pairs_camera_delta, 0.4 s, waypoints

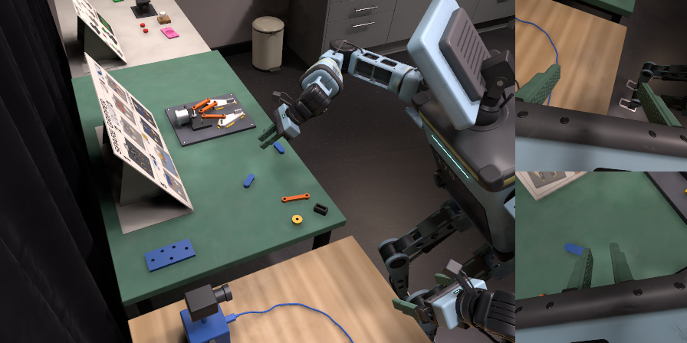R 18 -94 1282, -72 56 42, -13 -70 70, 26. L 340 251 860, -35 7 93, 87 -33 35, 110. Base. Camera 938, 1 -71 -70

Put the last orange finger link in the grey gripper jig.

R: position x=+99 y=+114 z=-69 rotation rx=-0.3 ry=-3.1 rz=-2.6 | L: position x=+0 y=+1 z=+0 | base forward=+0 left=+0 turn_left=+0.0
